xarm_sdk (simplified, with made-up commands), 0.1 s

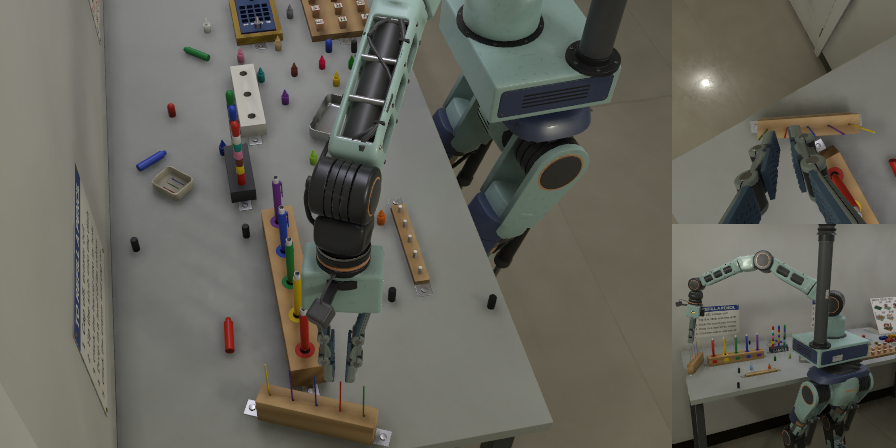R 453 560 956, 6 18 -98, 96 -29 0, 14. Base. Camera 600 1131 1921, -16 -63 -76, -97 24 0
arm.set_servo_cartesian([452.8, 559.9, 956.2, 179.7, -11.0, 73.0])
arm.set_gripper_position(86)
base.move(0.0, 0.0, 0.0)

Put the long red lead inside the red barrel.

arm.set_servo_cartesian([453.3, 560.1, 949.6, 179.8, -11.8, 72.9])
base.move(0.0, -0.2, 0.0)
